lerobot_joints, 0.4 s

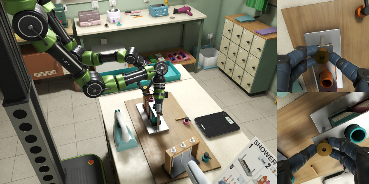R joints -2 23 74 -39 -111 -76, 583 -266 167, 0 0 -100, 36 93 0, 17, tips 0 -17 145, 12 17 146, -12 17 146. L joints -28 17 84 -10 -61 -164, 585 -25 167, 0 0 -100, 97 -23 0, 17, tips 0 18 145, 12 -16 146, -12 -16 146. Torso joints 833. Base. Camera 236 -1160 1006, 21 78 -59, 96 -28 -3
{"right_j1.pos": -2.3, "right_j2.pos": 23.1, "right_j3.pos": 74.4, "right_j4.pos": -39.2, "right_j5.pos": -110.9, "right_j6.pos": -76.3, "right_grip.pos": 13, "right_thumb_x.pos": 0.0, "right_thumb_y.pos": -17.0, "right_thumb_z.pos": 145.3, "right_index_x.pos": 11.5, "right_index_y.pos": 16.8, "right_index_z.pos": 146.3, "right_middle_x.pos": -11.5, "right_middle_y.pos": 17.0, "right_middle_z.pos": 145.9, "left_j1.pos": -27.8, "left_j2.pos": 16.8, "left_j3.pos": 83.7, "left_j4.pos": -10.5, "left_j5.pos": -61.4, "left_j6.pos": -163.8, "left_grip.pos": 13, "left_thumb_x.pos": 0.0, "left_thumb_y.pos": 17.7, "left_thumb_z.pos": 145.0, "left_index_x.pos": 11.5, "left_index_y.pos": -16.1, "left_index_z.pos": 146.3, "left_middle_x.pos": -11.5, "left_middle_y.pos": -15.9, "left_middle_z.pos": 146.4, "t1.pos": 833.0, "forward.pos": 0.0, "left.pos": 0.0, "turn_left.pos": 0.0}

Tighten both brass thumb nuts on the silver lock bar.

{"right_j1.pos": -3.0, "right_j2.pos": 19.9, "right_j3.pos": 79.2, "right_j4.pos": -40.8, "right_j5.pos": -102.1, "right_j6.pos": -89.9, "right_grip.pos": 17, "right_thumb_x.pos": 0.0, "right_thumb_y.pos": -20.0, "right_thumb_z.pos": 145.5, "right_index_x.pos": 11.5, "right_index_y.pos": 20.2, "right_index_z.pos": 146.5, "right_middle_x.pos": -11.5, "right_middle_y.pos": 20.4, "right_middle_z.pos": 146.2, "left_j1.pos": -30.3, "left_j2.pos": 18.9, "left_j3.pos": 80.8, "left_j4.pos": -24.2, "left_j5.pos": -67.8, "left_j6.pos": -140.5, "left_grip.pos": 18, "left_thumb_x.pos": 0.0, "left_thumb_y.pos": 21.4, "left_thumb_z.pos": 145.4, "left_index_x.pos": 11.5, "left_index_y.pos": -19.7, "left_index_z.pos": 146.7, "left_middle_x.pos": -11.5, "left_middle_y.pos": -19.5, "left_middle_z.pos": 146.8, "t1.pos": 833.1, "forward.pos": 0.0, "left.pos": 0.0, "turn_left.pos": 0.0}
